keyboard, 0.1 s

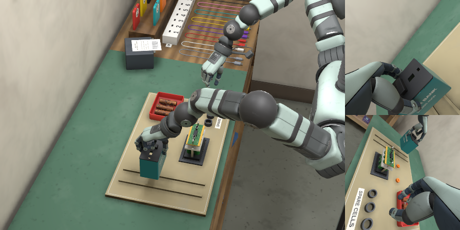R 163 1238 1556, 1 100 0, -75 0 -66, 13, tips 12 22 104, 13 57 106, 6 37 62, -8 34 55. L -34 1235 1233, -1 100 0, 97 1 -22, 54, tips 13 -5 105, 20 -72 105, 5 -73 106, -8 -34 51. Base. Camera 2236, 1 66 75, 100 -2 0

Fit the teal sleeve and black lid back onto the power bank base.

R> x1 L> d13 r10 w12 x15 ring 0 -1 -2
